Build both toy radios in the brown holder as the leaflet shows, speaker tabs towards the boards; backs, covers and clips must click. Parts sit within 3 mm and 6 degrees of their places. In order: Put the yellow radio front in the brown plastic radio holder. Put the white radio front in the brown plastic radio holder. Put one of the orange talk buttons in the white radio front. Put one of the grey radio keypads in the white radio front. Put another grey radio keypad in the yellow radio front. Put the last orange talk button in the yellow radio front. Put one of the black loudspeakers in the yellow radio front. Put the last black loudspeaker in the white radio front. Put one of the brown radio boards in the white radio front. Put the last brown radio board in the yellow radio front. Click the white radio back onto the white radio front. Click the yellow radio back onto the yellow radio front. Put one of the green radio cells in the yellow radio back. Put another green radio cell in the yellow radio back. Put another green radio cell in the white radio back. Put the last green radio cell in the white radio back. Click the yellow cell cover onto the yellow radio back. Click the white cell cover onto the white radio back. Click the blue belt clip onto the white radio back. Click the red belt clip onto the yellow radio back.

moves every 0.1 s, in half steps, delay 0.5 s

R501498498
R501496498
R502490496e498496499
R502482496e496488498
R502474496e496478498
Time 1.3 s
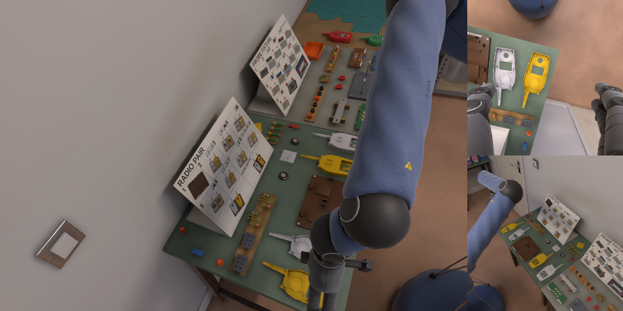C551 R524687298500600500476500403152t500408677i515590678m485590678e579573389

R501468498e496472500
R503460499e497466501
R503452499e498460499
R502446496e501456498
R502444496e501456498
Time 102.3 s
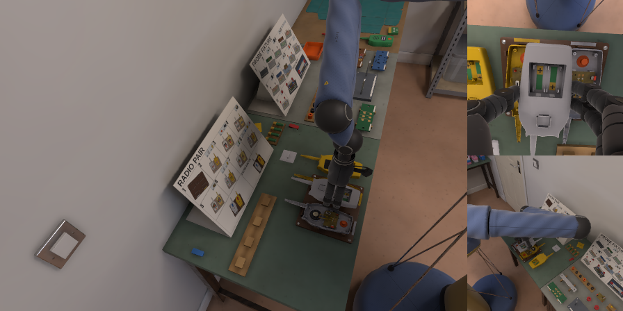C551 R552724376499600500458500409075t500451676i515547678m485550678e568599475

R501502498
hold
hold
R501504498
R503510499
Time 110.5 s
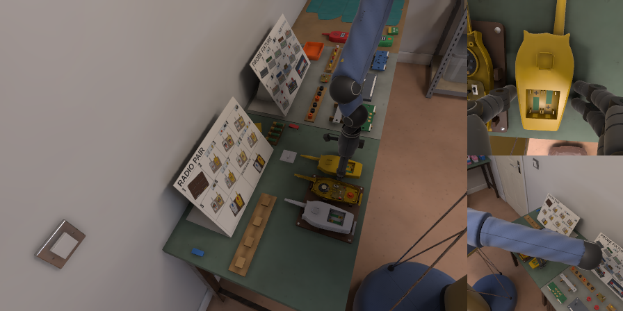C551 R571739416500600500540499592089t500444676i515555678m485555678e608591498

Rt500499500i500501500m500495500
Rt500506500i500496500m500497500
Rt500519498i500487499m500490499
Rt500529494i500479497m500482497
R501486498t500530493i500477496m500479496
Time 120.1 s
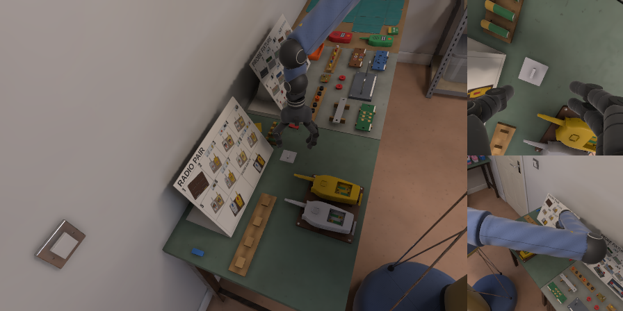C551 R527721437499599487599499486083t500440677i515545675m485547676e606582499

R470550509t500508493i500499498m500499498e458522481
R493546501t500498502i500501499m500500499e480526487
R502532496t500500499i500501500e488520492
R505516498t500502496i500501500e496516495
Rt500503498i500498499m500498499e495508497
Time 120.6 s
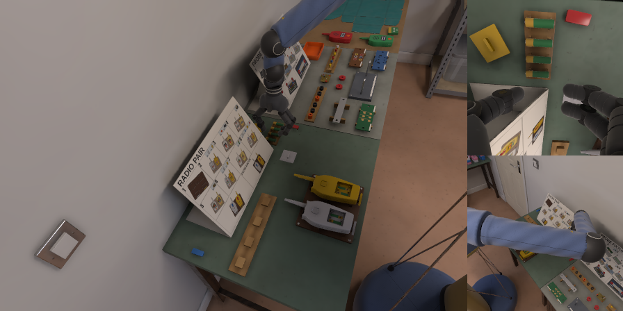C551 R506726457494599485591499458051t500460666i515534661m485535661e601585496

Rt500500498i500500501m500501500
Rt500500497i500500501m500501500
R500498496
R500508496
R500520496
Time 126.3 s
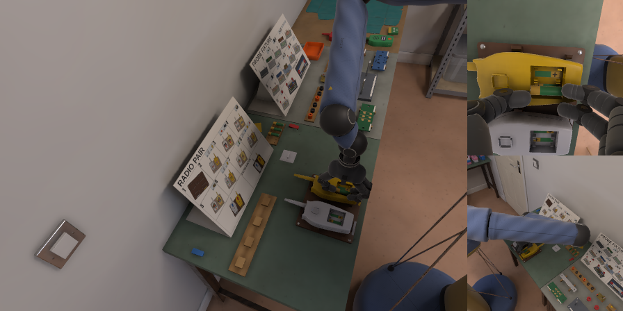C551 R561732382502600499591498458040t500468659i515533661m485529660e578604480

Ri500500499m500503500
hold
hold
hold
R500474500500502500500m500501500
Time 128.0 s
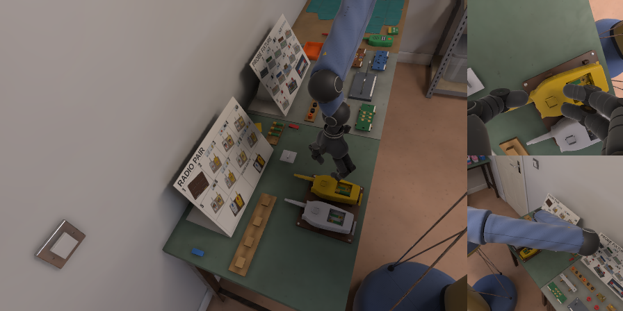C551 R550721407501600498545498411048t500464659i515534660m485535660e598590494

R460496594502592501500
R458496593502592501500
R459496592503590499500
R460496594503592499500
R461498593502592501500e508500502
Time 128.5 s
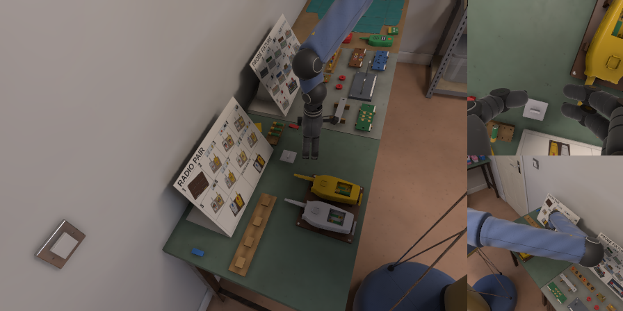C551 R539721432501600498463499407048t500464659i515534660m485535660e610587499

R458498593502592501500e500500500
R458500593502588501500e496506498
R461514588500578500500e489516494
R466528579500564500500
R477544553502542501500
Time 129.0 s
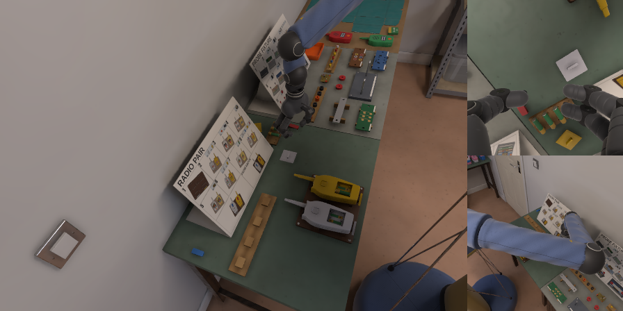C551 R529721455501600499409500458048t500464659i515534660m485535660e614587500

R491552527502526501500
R496542507504512502500
R501526498
R502510496
hold
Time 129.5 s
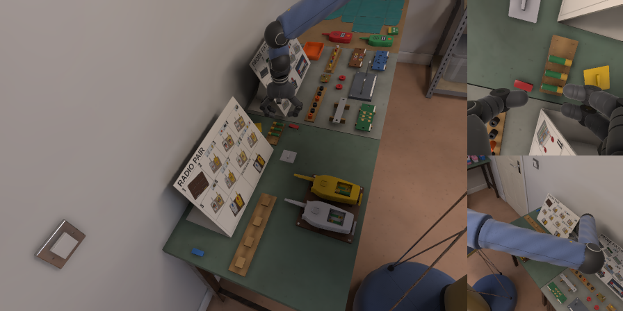C551 R518726480501600498406501534048t500464659i515534660m485535660e612590499

hold
hold
R502510496
R502524496502500501500
R502528496
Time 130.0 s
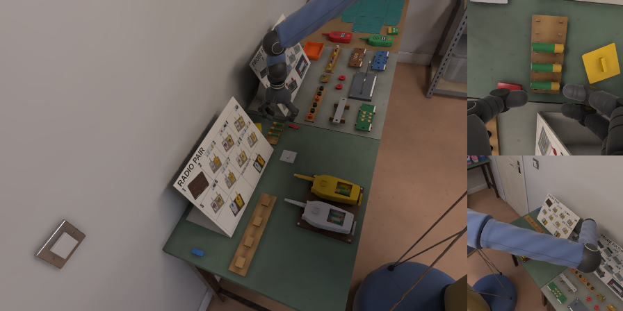C551 R517734483500600500409500541048t500464659i515534660m485535660e610594498

R501520498502500501500
R501508498
hold
R502496496
hold
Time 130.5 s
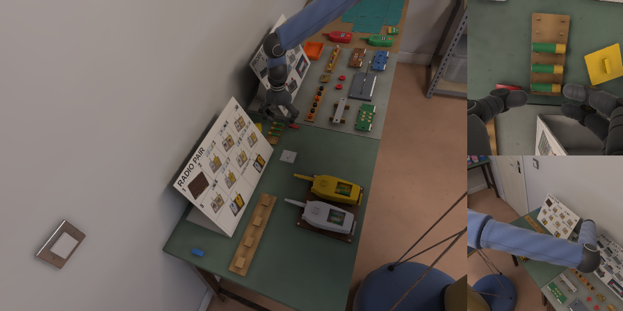C551 R517738482500600500409500541048t500464659i515534660m485535660e609596497

Rt500503500i500496500m500496500
Rt500504500i500495500m500495500
R501498498i500495500m500495500
Ri500499500m500501500
Rt500503499i500499499m500500499
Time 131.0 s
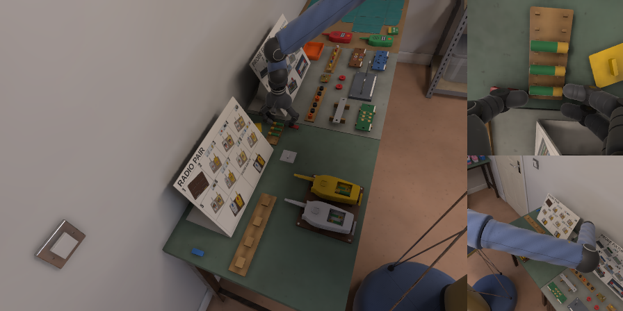C551 R517740482499600501409499541048t500464659i515534660m485535660e609597497

Rt500505498i500497498m500499499
R501494498
R502472496500498500500i500495499m500498500e496486503
R502446492500494500500
R509426478500480500500
R521424459500462500500i500494498m500499500
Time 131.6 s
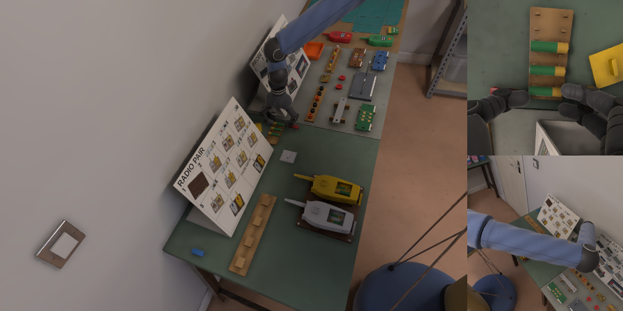C551 R517740483499600501409499541041t500468659i515532660m485531659e609597497

R530440437500440500500
R540464419501424498500e508478506
R544484410501414498500e503484504
R543494408500408500500
R543498408500406500500
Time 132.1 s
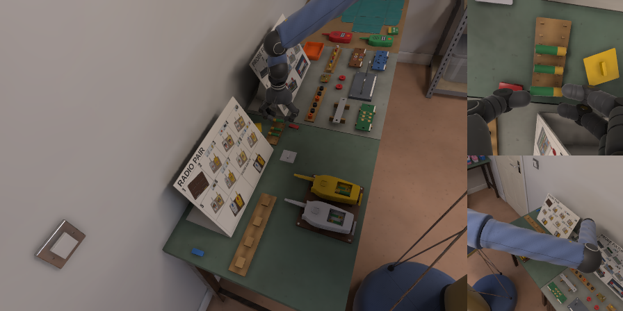C551 R518730480499600501405499532040t500468659i515533661m485529659e613590499

R545498408498408499500
R546496407498410499500e490498497
R546496407498408499500e486496497
R544496406498408499500e480502494
R543498408498408499500e479506493
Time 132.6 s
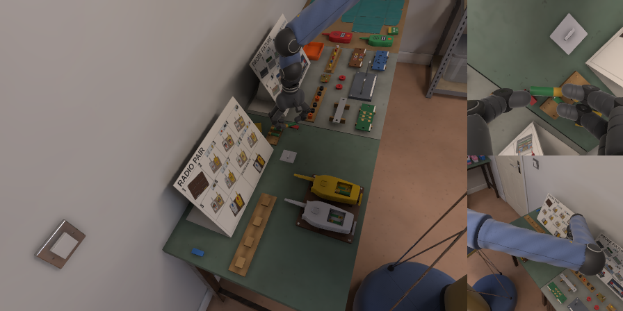C551 R527723461498600501405499468039t500468659i515533661m485528659e615587501

R543496408500408500500e475508492
R545496408500408500500e472510490
R546498407498408499500e463510485
R545496408498410499500e457510482
R544496406498410499500e450512479
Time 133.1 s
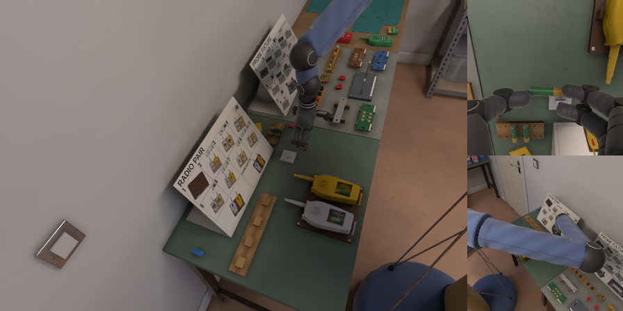C551 R539723437499600499461499408039t500468659i515533661m485528659e612587500

R544498406498410499500e448518475
R545500408499420497500e442520472
R544502410499434497500e439524466
R538508423498456499500
R529516440500474500500
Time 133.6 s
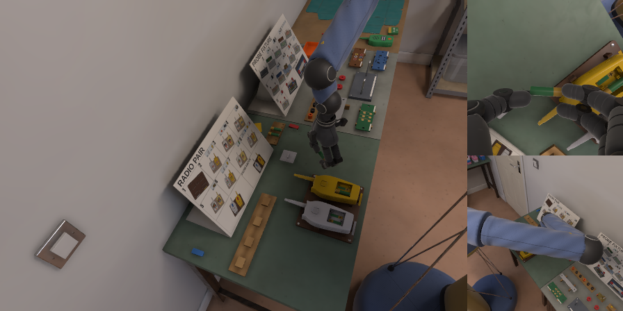C551 R551723411500600498549499413039t500468659i515533661m485528659e599590495

R518522464500488500500
R508520484
R504512497
R503502499
hold
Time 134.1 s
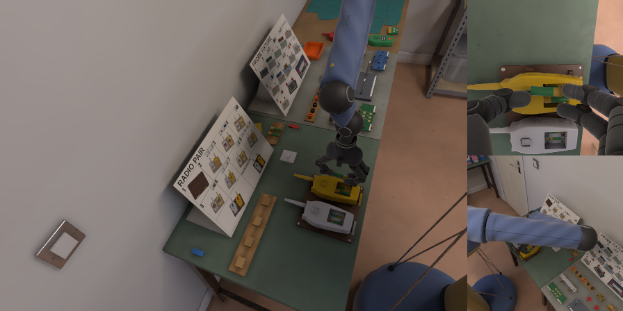C551 R562725390502600498589497455039t500468659i515533661m485528659e584596486

R501496498500500500500
R502498496
R502506496503498499500
R502514496
R502516496
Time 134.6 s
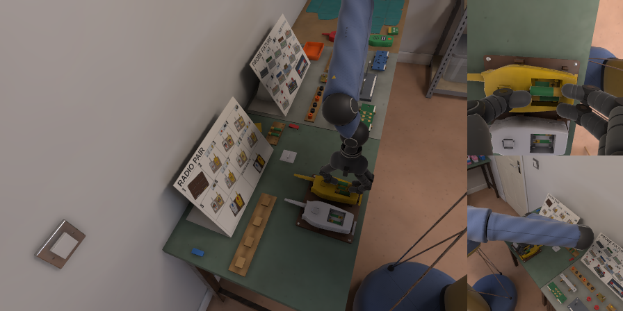C551 R563729387502600498591497458039t500468659i515533661m485528659e583599485

R501512498500498500500
R501506498
hold
Rt500504499i500493497
hold
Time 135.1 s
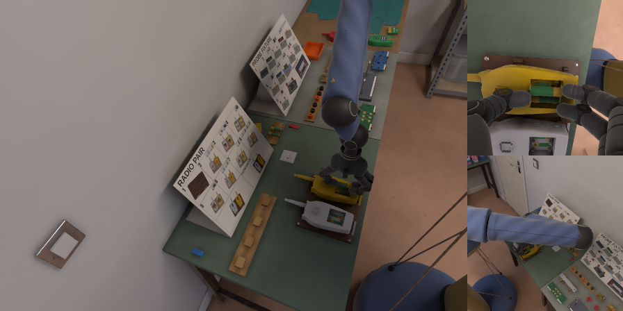C551 R563731387503600499591497459039t500468659i515533661m485528659e582601483

hold
hold
hold
hold
R504496497
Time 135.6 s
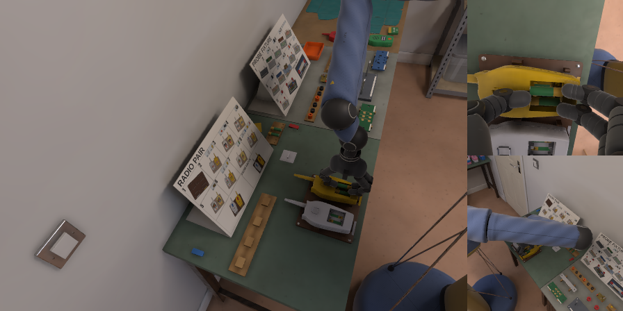C551 R563732387503600499592497460039t500468659i515532661m485528659e583602483

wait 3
Rt500502500i500497499
Rt500500499i500499500
Rt500498500i500502500m500502500
Rt500497500i500503501m500503500
Rt500496500i500503500m500505500
Rt500498500i500501500
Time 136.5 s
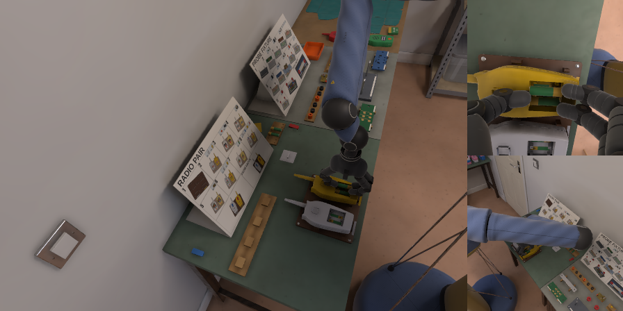C551 R564732387503600499592497460040t500468659i515532660m485528659e583601484

Ri500500499
Rm500502501
Rm500501501
hold
hold
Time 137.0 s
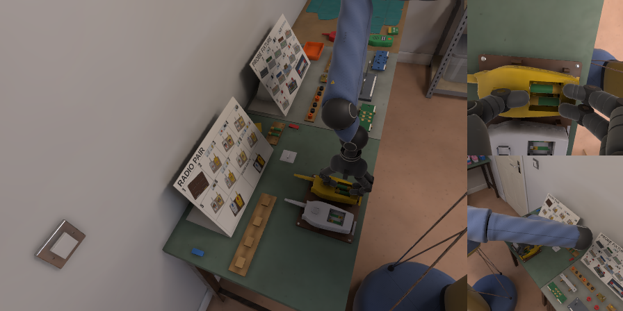C551 R564732387503600499592497460046t500465659i515535661m485532659e583601483

R500476500t500499500
R495454509e507466513
R479444536e525448526
R463452567e549442541
R450470591
R441486605502502501500
R436496611
R436498611501500503500
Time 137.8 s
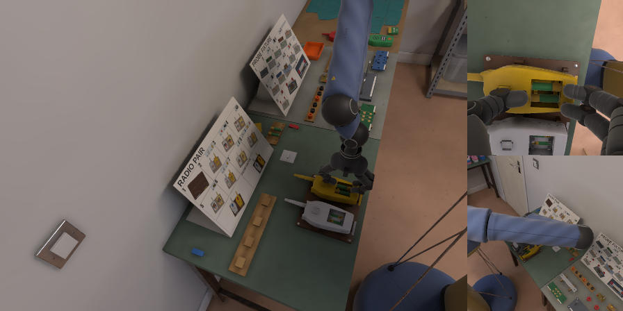C551 R563728388503600499592497460048t500464659i515534660m485534660e583598485

R437498609e547474522
R438496607e536478517
R437494609e529482513
R440498611503502504500e524486510
R439496610
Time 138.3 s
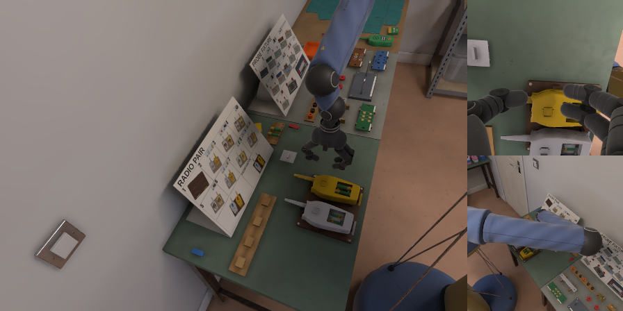C551 R548721414503600500591497459048t500464659i515534660m485534660e600586495

R438496607
R438496607
R441502605
R449516595503500504500e483504494
R459532575
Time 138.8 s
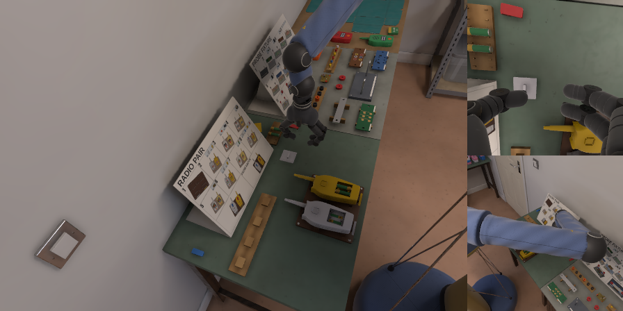C551 R532721443502600500591498459048t500464659i515534660m485534660e606581499

R473546547
R487550520
R498540504
R502526496
R502510496
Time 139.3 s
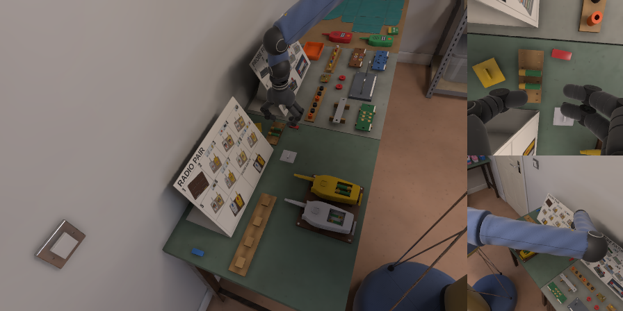C551 R517723469501600499591499459048t500464659i515534660m485534660e605580498

hold
hold
hold
R501512498500502500500
R501524498
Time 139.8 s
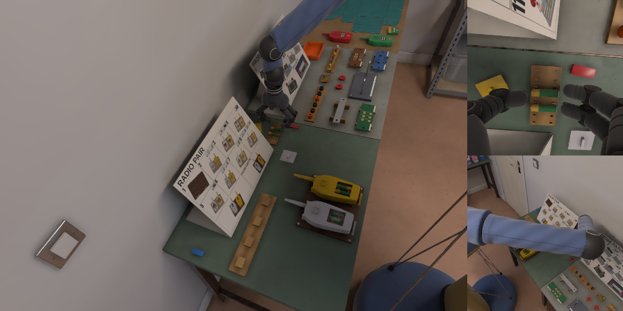C551 R513734476500600500591500459048t500464659i515534660m485534660e600585496

R502528496
R502520496500500500500
R501510498
hold
R502496496
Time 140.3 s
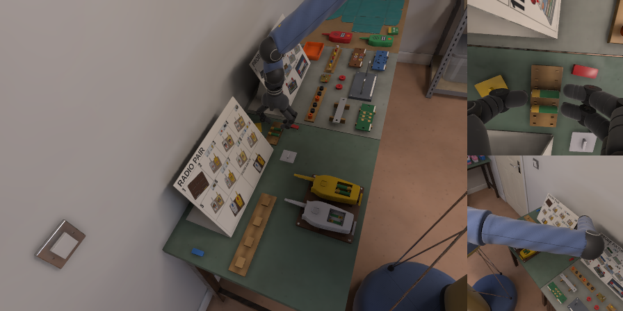C551 R513736476500600500591500458048t500464659i515534660m485534660e599587495

hold
hold
hold
Rt500505500i500495500m500495500
hold
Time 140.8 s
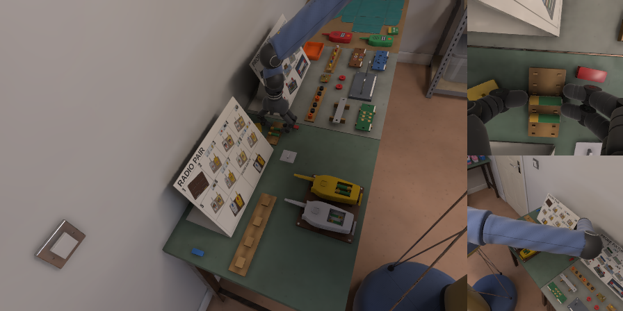C551 R513740476500600500591500458048t500464659i515534660m485534660e598589494

R501496498i500495500m500495500
Rt500502499i500501500m500499500
R501498498t500504499i500500499m500498499
R501498498t500505498i500499499m500496498
R501484498
R502460496t500505498i500498500e500478504
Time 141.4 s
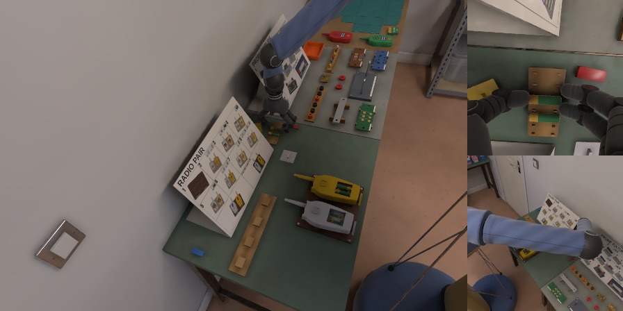C551 R513740476500600500591500458041t500467659i515530660m485531661e598589495

R506434483e511468510
R512416459e520466513
R526426428e513474509
R535454394499500497500
R539480376
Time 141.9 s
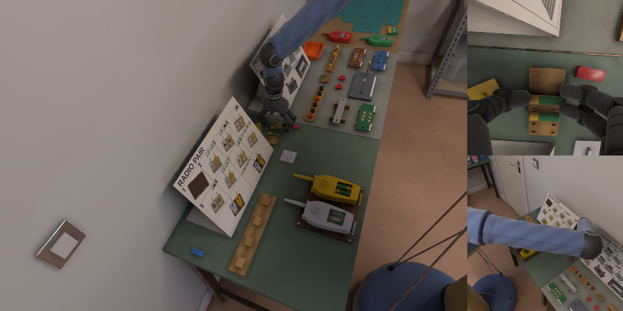C551 R513737476500600500591500458040t500468659i515529659m485532660e599587495

R541492368
R541498368
R544498367e464518482
R543496369499500497500e456514480
R542496371e450520474
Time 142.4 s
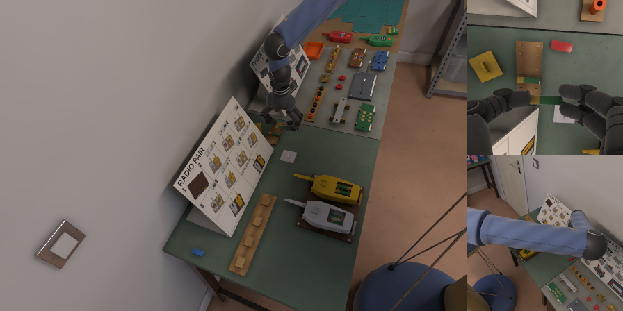C551 R520723455500600500591500458040t500468659i515528659m485532660e602581497

R543498369e448528471
R542496371e443526466
R541498373497498496500e435526460
R542498371e430530453
R542496371e428534447
